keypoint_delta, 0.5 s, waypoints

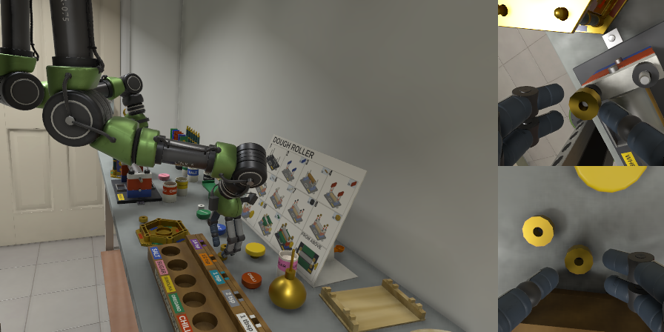R -23 416 768, 0 100 0, 62 0 -78, 35, tips 0 -26 146, 12 25 147, -12 25 147. L -421 324 1241, -33 94 6, 93 34 -16, 27, tips 0 23 145, 12 -22 147, -12 -21 146. Base. Camera 456, 3 26 96, 100 -10 0

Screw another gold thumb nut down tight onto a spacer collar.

R501500501502501497497501504t500500500i500500500m500500500 L501501502504501499496498501t500499500i500499500m500498501 B500500500
